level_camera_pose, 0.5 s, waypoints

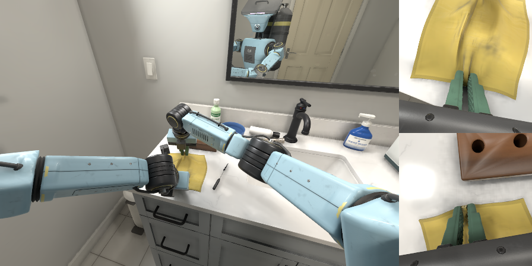R -64 455 571, 2 96 27, 100 1 -9, 9. L -82 454 393, 5 83 55, 100 0 -9, 9. Camera 471, 0 53 85, 100 0 0
R484614393502596527600501491009 L480614348505583555600500491009

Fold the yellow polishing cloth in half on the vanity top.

R483615393501597526600501491003 L479615348505584555600500492004
